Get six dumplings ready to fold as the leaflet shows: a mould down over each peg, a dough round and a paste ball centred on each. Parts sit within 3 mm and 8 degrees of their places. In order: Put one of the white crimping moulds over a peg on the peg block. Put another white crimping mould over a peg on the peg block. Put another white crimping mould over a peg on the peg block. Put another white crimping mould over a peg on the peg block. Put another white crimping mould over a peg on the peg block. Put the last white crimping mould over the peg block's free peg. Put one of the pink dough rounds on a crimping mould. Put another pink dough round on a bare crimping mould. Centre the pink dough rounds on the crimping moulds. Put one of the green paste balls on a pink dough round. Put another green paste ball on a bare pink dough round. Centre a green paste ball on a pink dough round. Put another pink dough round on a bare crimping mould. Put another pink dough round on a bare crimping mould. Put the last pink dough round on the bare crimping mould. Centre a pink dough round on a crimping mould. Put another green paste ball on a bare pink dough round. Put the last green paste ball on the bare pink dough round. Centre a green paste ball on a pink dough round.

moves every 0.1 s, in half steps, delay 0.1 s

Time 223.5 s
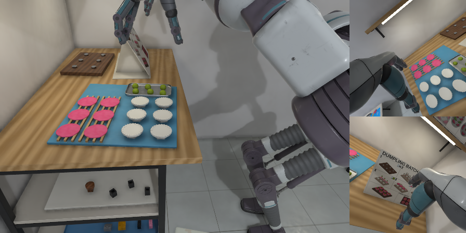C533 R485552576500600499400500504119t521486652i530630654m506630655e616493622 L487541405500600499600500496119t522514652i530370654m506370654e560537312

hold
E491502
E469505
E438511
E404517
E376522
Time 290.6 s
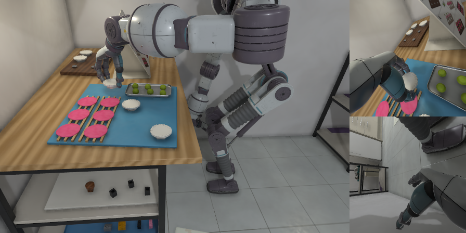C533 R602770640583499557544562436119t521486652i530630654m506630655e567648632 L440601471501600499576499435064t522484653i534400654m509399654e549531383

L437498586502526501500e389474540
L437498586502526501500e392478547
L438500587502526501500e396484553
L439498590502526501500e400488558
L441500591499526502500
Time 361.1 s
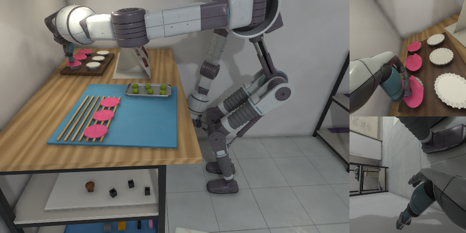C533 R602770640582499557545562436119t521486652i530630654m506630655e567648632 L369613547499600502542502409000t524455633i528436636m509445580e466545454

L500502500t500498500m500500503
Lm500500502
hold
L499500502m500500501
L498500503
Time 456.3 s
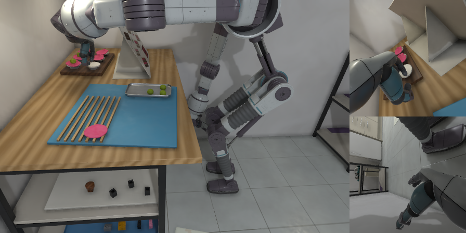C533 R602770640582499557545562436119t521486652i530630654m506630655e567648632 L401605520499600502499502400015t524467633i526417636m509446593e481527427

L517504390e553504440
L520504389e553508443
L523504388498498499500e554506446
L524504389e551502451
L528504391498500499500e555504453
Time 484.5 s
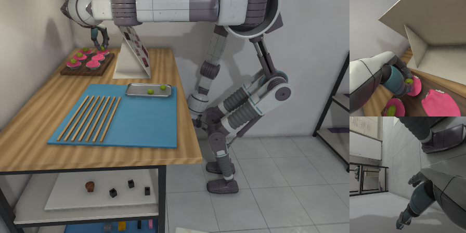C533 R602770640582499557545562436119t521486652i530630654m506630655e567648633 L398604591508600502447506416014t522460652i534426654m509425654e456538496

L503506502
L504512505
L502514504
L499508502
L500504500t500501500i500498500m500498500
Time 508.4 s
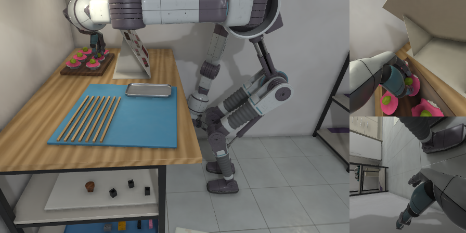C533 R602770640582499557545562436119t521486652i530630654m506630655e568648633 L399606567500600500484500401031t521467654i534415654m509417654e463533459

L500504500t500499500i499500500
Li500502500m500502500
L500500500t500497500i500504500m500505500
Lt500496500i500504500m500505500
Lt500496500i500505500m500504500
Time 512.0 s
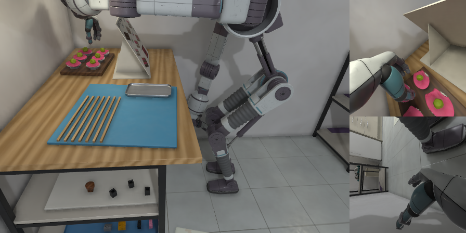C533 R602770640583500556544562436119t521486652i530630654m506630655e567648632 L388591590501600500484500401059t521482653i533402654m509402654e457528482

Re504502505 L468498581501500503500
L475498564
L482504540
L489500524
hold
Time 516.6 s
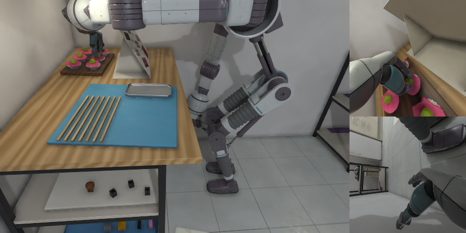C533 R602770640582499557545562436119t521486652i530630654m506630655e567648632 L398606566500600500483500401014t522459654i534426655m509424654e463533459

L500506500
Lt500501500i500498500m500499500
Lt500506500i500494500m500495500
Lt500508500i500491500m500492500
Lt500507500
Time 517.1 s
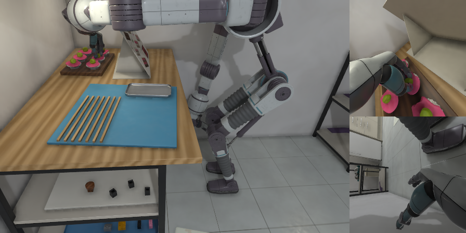C533 R602770640582499557545562436119t521486652i530630654m506630655e567648632 L398607566500600500483500401020t522462654i534422655m509421654e463534459

hold
hold
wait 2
L500490500
L499476502t500501500e500480500
L497456510t500504500i500496500m500496500e498470508
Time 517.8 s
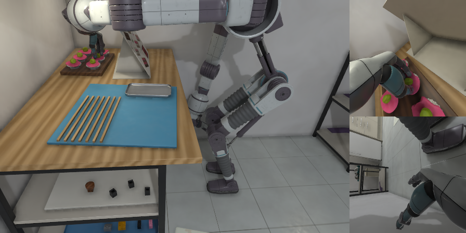C533 R602770640582499557545562436119t521486652i530630654m506630655e567648632 L398607566500600500483500401030t521467654i534417655m509416654e463534459

L492444523t500508500i500493500m500493500e492472521
Re500500500 L477444549t500510500i500490500m500490500e484476551
L466458575t500511500i500489500m500490500e478484582
L457468595m500492500e477490604
L458484593m500496500e477502612
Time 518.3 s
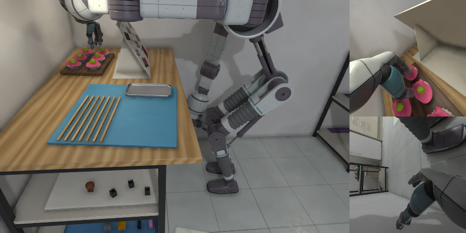C533 R602770640583500556544562436119t521486652i530630654m506630655e567648632 L393593575500600500483501401052t521478654i534406655m509406654e460528469

Re502500504 L464494579e485504598
L472496560
L482498540
L490502522
L495500509
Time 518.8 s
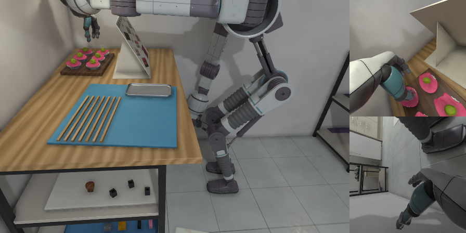C533 R602770640583499556544562436119t521486652i530630654m506630655e567648632 L385591594501600500483500401059t521482654i534402655m509402654e456529493

hold
hold
L506502485t500496500i500502500m500502500
L512506470t500493500i500506500m500505500
L522508450t500490500i500509500m500508500e506494434
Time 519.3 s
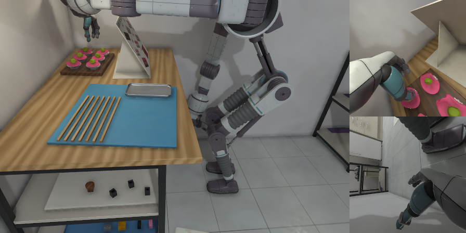C533 R602770640582500557545562436119t521486652i530630654m506630655e567648632 L384591595500600500483500401058t521481654i534402655m509402654e456529493

L529510438t500490500i500510500m500510500e508496422
L533510427t500496500i500506500m500505500e512498410
Re500500500 L536514421t500496500i500505500m500505500e517500406
L537520420t500499500i499502500m500501500e523500407
L534524425t500498499i499502499m500501499
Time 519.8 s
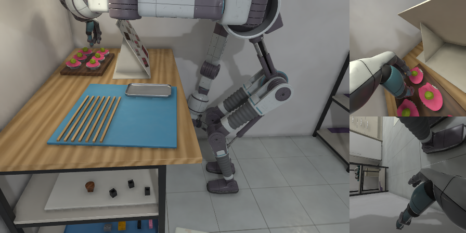C533 R602770640582499557545562436119t521486652i530630654m506630655e568649633 L392594578500600500484500401036t521470654i534414655m509413654e460528471

L525540445i500501500m500502500
L512548470t500497499i500502500m500501500
L505542491t500498500
L500528500t500501500m500501500e499510502
L499516502m500501500e497502505
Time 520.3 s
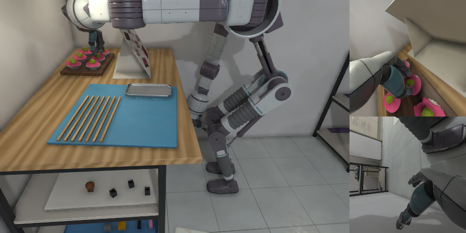C533 R602770640582499557545562436119t521486652i530630654m506630655e567648632 L398604566500600500483500401030t522467653i533417655m509415654e463533458

Re502500501 L500510500t500499500i500501500
Lt500500501
hold
Lt500499500i500502500m500501500
Lt500497500i500503500m500503500
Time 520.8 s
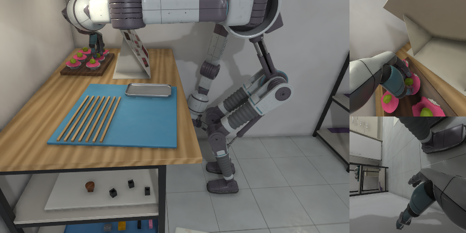C533 R602770640582500557544562436119t521486652i530630654m506630655e567648632 L398606566500600500483500401030t522468653i533418655m509416654e463533459

L500500500t500494500i500505500m500504500
Lm500504500
Lt500495500m500504500
Lt500499500m500499500
Lt500498499i500502500m500501500
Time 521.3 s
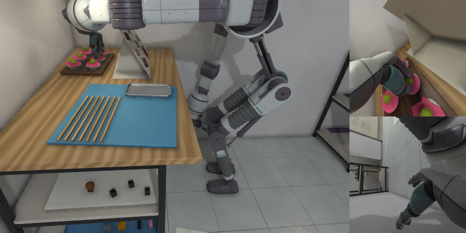C533 R602770640582499557545562436119t521486652i530630654m506630655e567648632 L398606566500600500483500401019t522462654i533423655m509421654e463533459

Lt500499500i500501500
Lt500499500m500501500
Lt500498500i500501500
hold
L502496501t500497500
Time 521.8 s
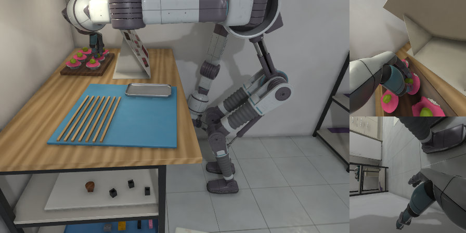C533 R602770640582499557545562436119t521486652i530630654m506630655e567648632 L398606566500600500483500401017t522460653i533424655m509422654e463533459

L501492503i500502500m500501500
L501494503t500498499
hold
Lm500501500
Lt500499500
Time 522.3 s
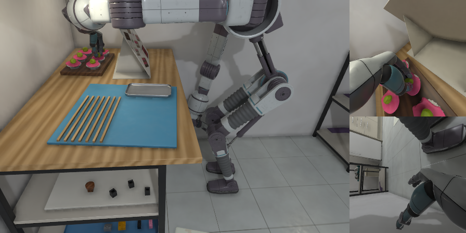C533 R602770640582499557545562436119t521486652i530630654m506630655e567648632 L398605566500600500483500401014t522458653i534425655m509422654e463533459

hold
L502502501
L502504501
L500506500
L500506500
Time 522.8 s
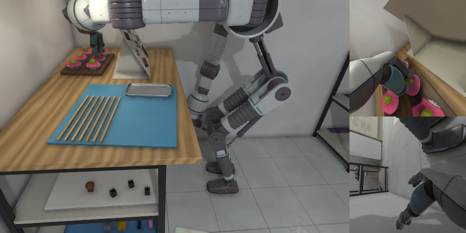C533 R602770640582499557545562436119t521486652i530630654m506630655e567648632 L398606566500600500483500401013t522458653i534426655m509423654e463533459

Lt500502500i500498499m500498500
L500502500t500506500i500494499m500495500
Lt500509500i500491500m500494500
hold
hold
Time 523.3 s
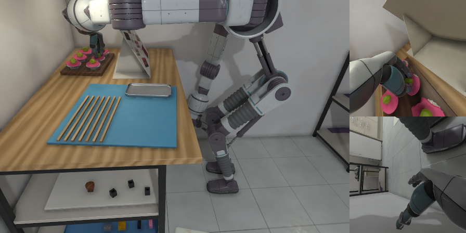C533 R602770640582499557545562436119t521486652i530630654m506630655e567648632 L398607566500600500483500401021t522462653i534422654m509419654e463533459

hold
hold
hold
L500490500
L499476502t500502500i500498500m500498500
L497458510t500505500i500495500m500495500
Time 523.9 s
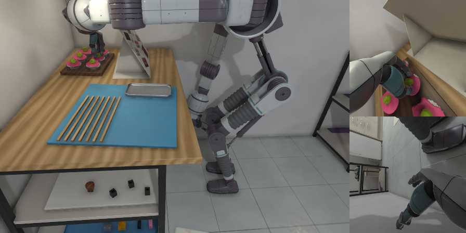C533 R602770640582499557545562436119t521486652i530630654m506630655e567648632 L398605566500600500483500401030t521467653i534417655m509417654e463533459

L491446520t500508500i500492500m500492500e492472521
L478444547t500510500i500490500m500490500e485470549
L465454572t500511500i500490500m500490500e477482579
Re501500503 L458470589e476492602
L455482590t500504500e479500608
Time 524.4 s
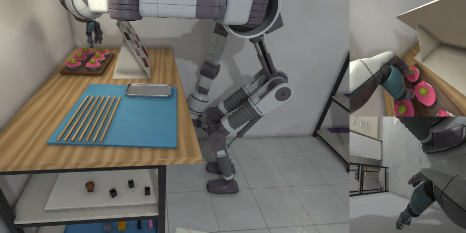C533 R602770640582500557545562436119t521486652i530630654m506630655e568648633 L393593578501600500483500401056t521480653i534404655m509403654e460528469

L462490578e486502596
L472500557e494506575
Re498500499 L481500537e495504548
L490500522e497502529
Le499500509
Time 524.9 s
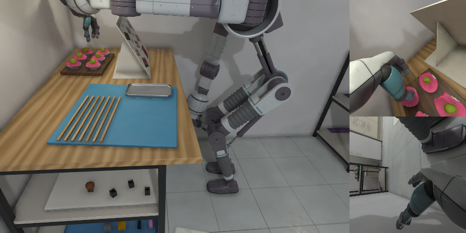C533 R602770640583500556544562436119t521486652i530630654m506630655e567648632 L384591593501600500483500401060t521482653i534402655m509402654e456528492

L499498502
hold
hold
L492502486500496500500
L484502472500490500500
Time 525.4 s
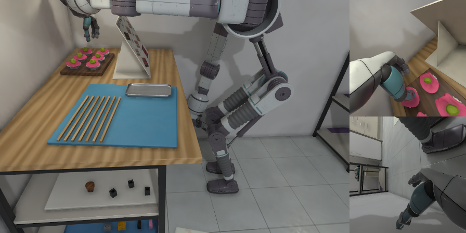C533 R602770640582499557545562436119t521486652i530630654m506630655e567648632 L384591594500600500484500401060t521482653i534402655m509402654e456528493

L474504453500484500500
L470504439500480500500
L463506428500480500500e507496448
Re502500501 L461506424502480501500e507494448
L460506421500478500500e507496451
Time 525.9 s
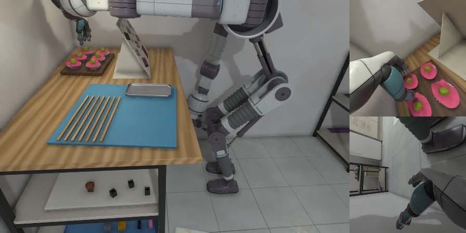C533 R602770640582500557545562436119t521486652i530630654m506630655e567648633 L377592581500600500498500400060t521482653i534402655m509402654e457528483

L462504422500478500500e508498454
L466506434500480500500e509498461
L473504450500480500500
L484504468499482502500
L491500483499488502500
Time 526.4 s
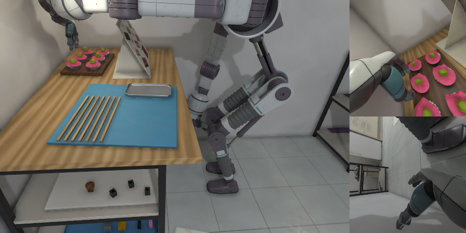C533 R602770640582499557545562436119t521486652i530630654m506630655e567648632 L368594562501600500519500402060t521482653i534402655m509402654e459528472

L495500493500494500500
hold
hold
hold
L511498485t500501500i500499500m500499500
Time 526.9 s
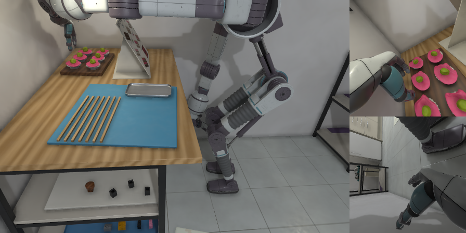C533 R602770640582499557545562436119t521486652i530630654m506630655e567648633 L367594560500600500523500403060t521482653i534402655m509402654e460527470

L522498469t500505500i500495500m500495500
L535496451t500508500i500492500m500492500
L545496438500500500500t500510500i500490500m500490500e528484419
L551494428t500511500i500490500m500490500e536482410
L557494422e542482407
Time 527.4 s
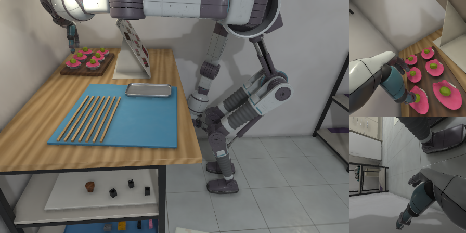C533 R602770640582499557545562436119t521486652i530630654m506630655e567648632 L375593549500600500523500403079t521491653i534392655m509392654e464525457

L560496419
L560494417
L560496417
L559496418e557492417
L558496420e557490425
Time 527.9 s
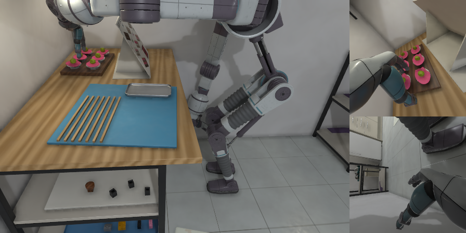C533 R602770640582499557545562436119t521486652i530630654m506630655e567648632 L390592530499600500523500403090t521497653i534387655m509387654e477522432

L557494422e560494428
L548496433
L537498448
L523500467
L513500482
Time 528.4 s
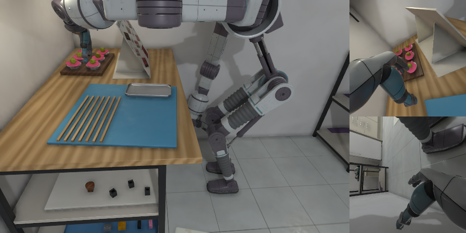C533 R602770640582499557545562436119t521486652i530630654m506630655e567648632 L404591511500600500523501403090t521497653i534387655m509387654e492522415

hold
L501500498
hold
hold
hold
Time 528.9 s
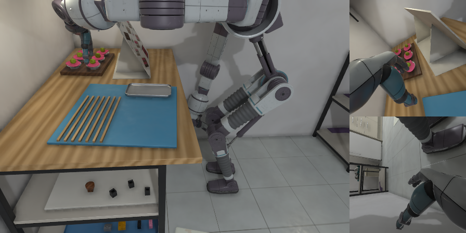C533 R602770640582499557545562436119t521486652i530630654m506630655e567648632 L405591509500600500523500403090t521497653i534387655m509387654e494522413

hold
hold
hold
hold
